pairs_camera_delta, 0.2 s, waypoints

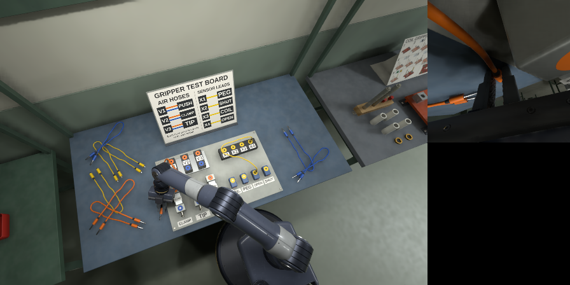R -250 322 1017, -12 87 47, 99 15 -3, 13. Base. Camera 1086, 3 -39 -92

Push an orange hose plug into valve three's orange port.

position x=+1 y=-6 z=-14 rotation rx=+0.1 ry=+0.1 rz=+0.0 grip=-13
